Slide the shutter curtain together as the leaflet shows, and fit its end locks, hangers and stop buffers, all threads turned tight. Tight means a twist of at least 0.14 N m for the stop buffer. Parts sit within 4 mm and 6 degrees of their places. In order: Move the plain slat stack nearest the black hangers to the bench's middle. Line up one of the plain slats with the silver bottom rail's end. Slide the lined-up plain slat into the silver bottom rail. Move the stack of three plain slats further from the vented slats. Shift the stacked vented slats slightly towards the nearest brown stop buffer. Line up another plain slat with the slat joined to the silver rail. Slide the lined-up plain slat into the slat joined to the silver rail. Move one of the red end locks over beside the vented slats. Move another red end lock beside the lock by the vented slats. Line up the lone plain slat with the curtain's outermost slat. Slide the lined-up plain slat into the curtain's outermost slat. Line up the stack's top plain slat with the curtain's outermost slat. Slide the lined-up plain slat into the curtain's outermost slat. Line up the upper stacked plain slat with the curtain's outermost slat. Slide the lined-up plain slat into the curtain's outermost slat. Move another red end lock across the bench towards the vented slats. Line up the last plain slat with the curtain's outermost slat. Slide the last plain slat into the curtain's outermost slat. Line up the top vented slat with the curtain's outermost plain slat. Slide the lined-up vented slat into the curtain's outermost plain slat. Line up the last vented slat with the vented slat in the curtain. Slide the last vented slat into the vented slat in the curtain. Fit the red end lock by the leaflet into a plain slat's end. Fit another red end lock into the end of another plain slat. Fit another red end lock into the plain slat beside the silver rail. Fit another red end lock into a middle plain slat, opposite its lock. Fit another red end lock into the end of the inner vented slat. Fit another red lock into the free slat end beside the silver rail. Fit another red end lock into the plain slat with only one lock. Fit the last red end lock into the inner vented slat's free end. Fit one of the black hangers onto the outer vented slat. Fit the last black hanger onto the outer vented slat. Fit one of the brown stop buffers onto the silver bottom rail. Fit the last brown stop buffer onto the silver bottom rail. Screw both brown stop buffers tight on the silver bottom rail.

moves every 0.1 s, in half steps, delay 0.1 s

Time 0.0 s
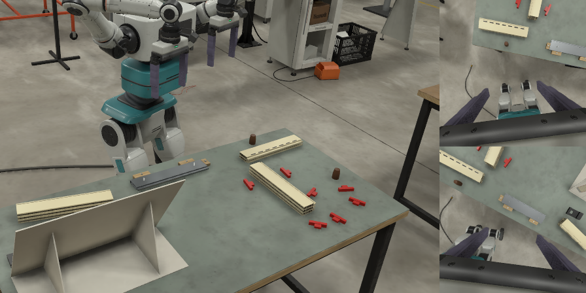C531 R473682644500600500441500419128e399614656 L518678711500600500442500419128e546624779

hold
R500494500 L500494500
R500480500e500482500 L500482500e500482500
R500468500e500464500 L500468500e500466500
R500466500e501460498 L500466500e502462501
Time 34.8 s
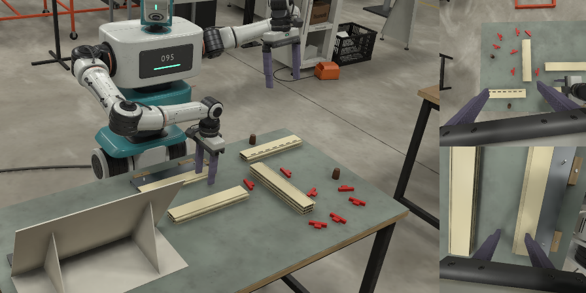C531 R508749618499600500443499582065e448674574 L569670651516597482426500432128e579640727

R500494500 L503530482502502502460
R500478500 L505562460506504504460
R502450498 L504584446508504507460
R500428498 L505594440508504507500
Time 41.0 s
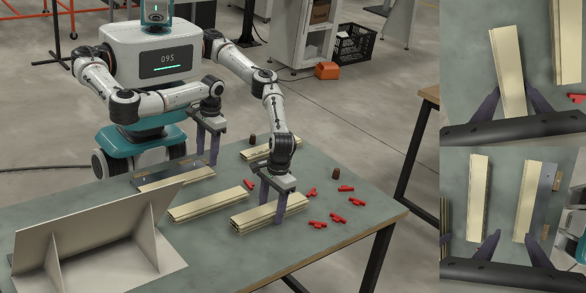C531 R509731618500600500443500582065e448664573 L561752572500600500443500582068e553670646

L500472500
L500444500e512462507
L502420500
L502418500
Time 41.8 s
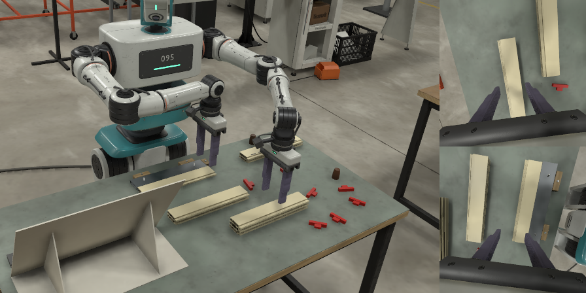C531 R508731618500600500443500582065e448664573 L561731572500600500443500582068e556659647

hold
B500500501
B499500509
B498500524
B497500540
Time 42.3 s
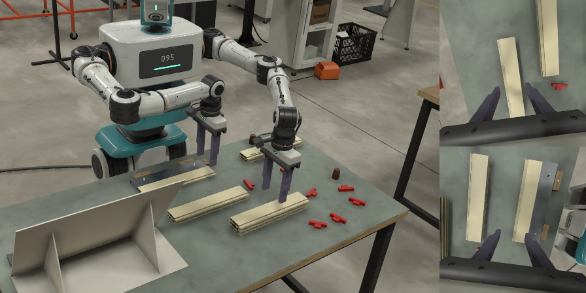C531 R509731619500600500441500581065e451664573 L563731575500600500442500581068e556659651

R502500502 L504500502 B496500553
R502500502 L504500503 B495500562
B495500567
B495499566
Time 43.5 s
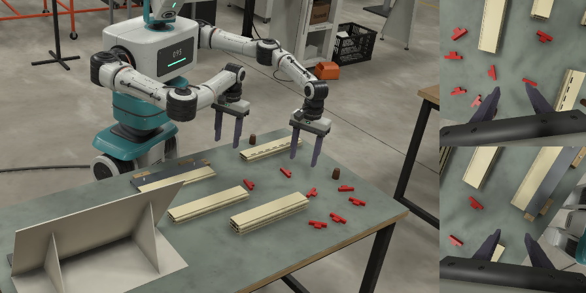C531 R526731647500600500416500555065e487664583 L592731625500600500417500555068e559659692

R500500500
hold
hold
hold
L488504534500506500513
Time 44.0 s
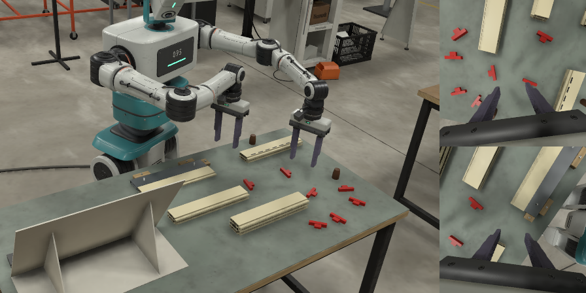C531 R526731647500600500416500555065e487664583 L592731625500600500417500555068e559659692

L474508570500514500500
L465512599500520500500
L457514610499524502500e533492628
L452514615501524503500
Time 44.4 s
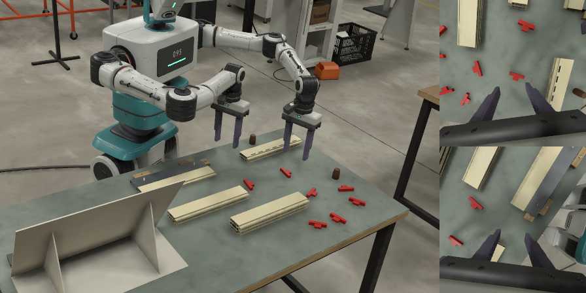C531 R526731647500600500416500555065e487664583 L585733644501600500425501566081e567657717

L453514617501524503500
L456516616501524503500
L457518610501522503500
L465522585504518502500
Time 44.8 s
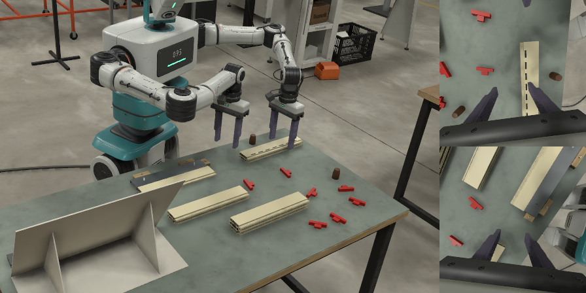C531 R526731647500600500416500555065e487664583 L575736668501600499437501578081e567658743

L475526555504512502500
L487520527
hold
hold
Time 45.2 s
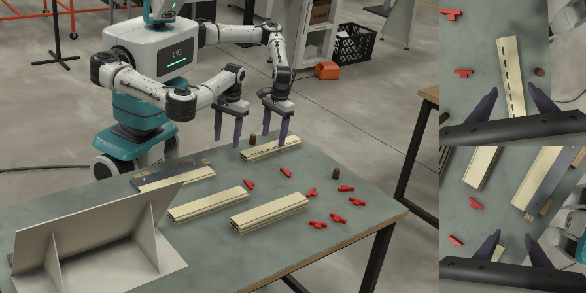C531 R526731647500600500416500555065e487664583 L572740675500600500442500581081e566660749

hold
L502526501
L504550502499500502500e501510498
L501554503e501516494
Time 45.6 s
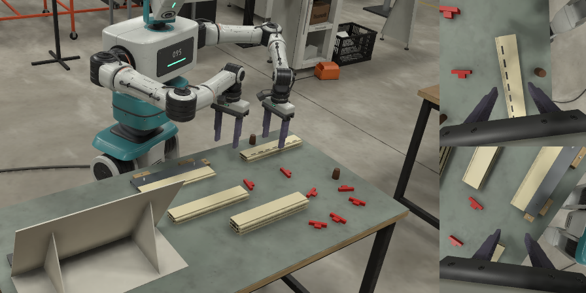C531 R526731647500600500416500555065e487664583 L572746676499600500442499581081e566661749

L500544500e501518494
L500526500
L500508500
hold
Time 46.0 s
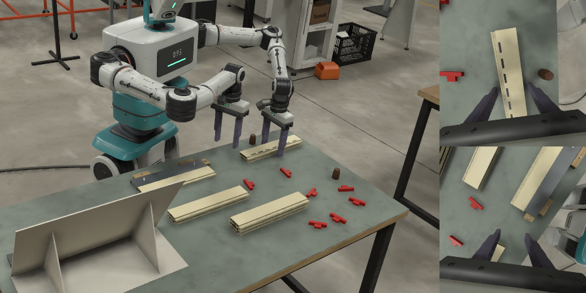C531 R526731647500600500416500555065e487664583 L573752676499600500442500581081e566664748

hold
L500500500500500500462
hold
hold
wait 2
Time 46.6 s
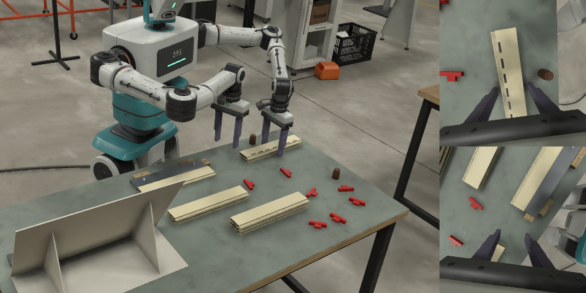C531 R526731647500600500416500555065e487664583 L572752676499600500442500581060e566664748

hold
L500494500
L500462500
L497432501
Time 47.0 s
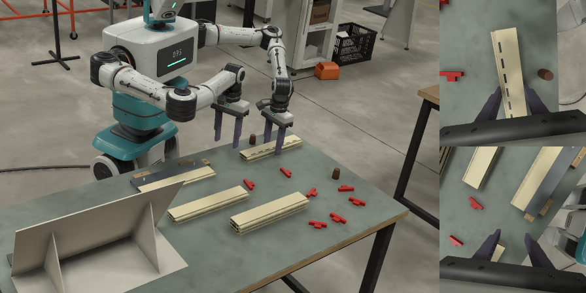C531 R526731647500600500416500555065e487664583 L572751676499600500442499581055e566663748

L485446504500502500500
L476482508500506500500
L482518505
L493538501
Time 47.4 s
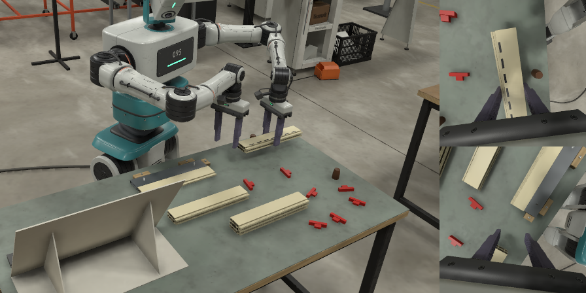C531 R526731647500600500416500555065e487664583 L569742677500600500444500583055e565661751

L497544501
L500540500
L500524500e502502492
hold
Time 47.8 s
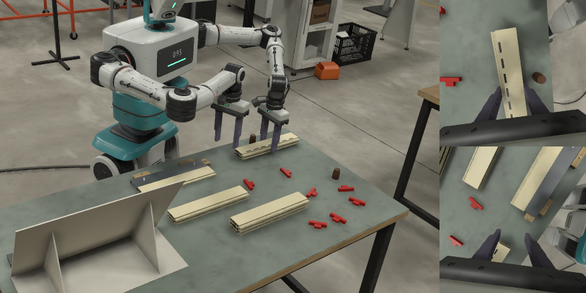C531 R526731647500600500416500555065e487664583 L569751677499600500444500583055e566664750

hold
hold
R487502467500504500517 L500500500500500500513
R473506429500510500500
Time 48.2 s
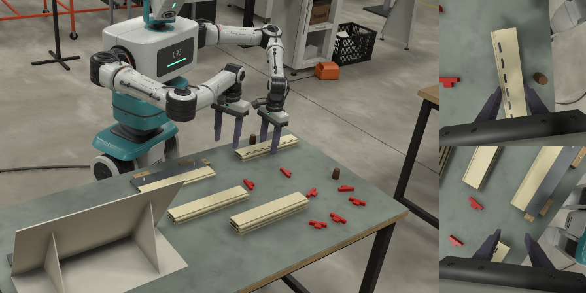C531 R526731646500600500416500555065e485664581 L569752677499600500444500583055e566663749

R461508403500514500500
R457510392500516500500
R456510387500518500500
R453510383499518502500 L500498500
